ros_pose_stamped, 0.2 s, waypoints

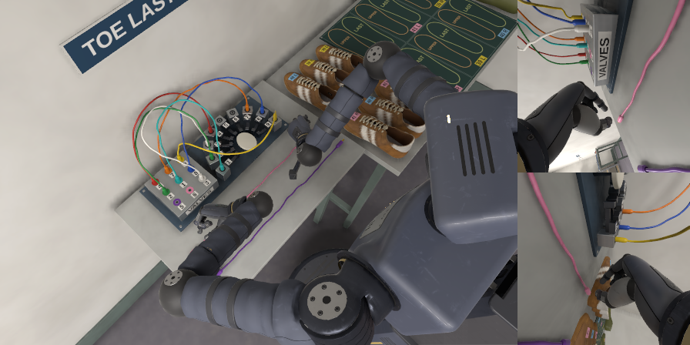R 504 -229 52, 5 -77 -63, 100 7 0, 4, tips 15 33 124, 16 60 125, 6 44 74, -10 40 66, -21 39 60. L 467 266 55, -7 77 -63, -100 -9 0, 4, tips 15 -33 124, 16 -61 125, 7 -43 75, -10 -40 66, -22 -39 59. Base. Camera 110 329 1056, 35 -29 -89, -69 -73 -3
right_pose: {position: {x: 0.5041, y: -0.2291, z: 0.0523}, orientation: {x: 0.617, y: 0.660, z: -0.292, w: 0.314}}
right_gripper: {position: 0.0041}
right_thumb: {thumb_x: 0.0149, thumb_y: 0.0329, thumb_z: 0.1242}
right_index: {index_x: 0.0155, index_y: 0.0605, index_z: 0.1253}
right_middle: {middle_x: 0.0062, middle_y: 0.0436, middle_z: 0.0742}
right_ring: {ring_x: -0.0096, ring_y: 0.0401, ring_z: 0.0660}
right_little: {little_x: -0.0210, little_y: 0.0388, little_z: 0.0597}
left_pose: {position: {x: 0.4667, y: 0.2663, z: 0.0549}, orientation: {x: -0.666, y: 0.609, z: 0.318, w: 0.289}}
left_gripper: {position: 0.0042}
left_thumb: {thumb_x: 0.0148, thumb_y: -0.0329, thumb_z: 0.1242}
left_index: {index_x: 0.0157, index_y: -0.0610, index_z: 0.1254}
left_middle: {middle_x: 0.0066, middle_y: -0.0432, middle_z: 0.0746}
left_ring: {ring_x: -0.0102, ring_y: -0.0403, ring_z: 0.0663}
left_little: {little_x: -0.0215, little_y: -0.0394, little_z: 0.0592}
base: {forward: 0.0000, left: 0.0000, turn_left: 0.000}

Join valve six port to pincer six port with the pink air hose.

right_pose: {position: {x: 0.5033, y: -0.2304, z: 0.0424}, orientation: {x: 0.609, y: 0.661, z: -0.296, w: 0.323}}
right_thumb: {thumb_x: 0.0147, thumb_y: 0.0325, thumb_z: 0.1241}
right_index: {index_x: 0.0151, index_y: 0.0611, index_z: 0.1253}
right_middle: {middle_x: 0.0061, middle_y: 0.0436, middle_z: 0.0735}
right_ring: {ring_x: -0.0097, ring_y: 0.0405, ring_z: 0.0658}
right_little: {little_x: -0.0208, little_y: 0.0388, little_z: 0.0597}
left_pose: {position: {x: 0.4657, y: 0.2665, z: 0.0448}, orientation: {x: -0.663, y: 0.608, z: 0.324, w: 0.293}}
left_gripper: {position: 0.0041}
left_thumb: {thumb_x: 0.0147, thumb_y: -0.0322, thumb_z: 0.1243}
left_index: {index_x: 0.0151, index_y: -0.0611, index_z: 0.1255}
left_middle: {middle_x: 0.0066, middle_y: -0.0432, middle_z: 0.0747}
left_ring: {ring_x: -0.0102, ring_y: -0.0405, ring_z: 0.0659}
left_little: {little_x: -0.0213, little_y: -0.0393, little_z: 0.0591}
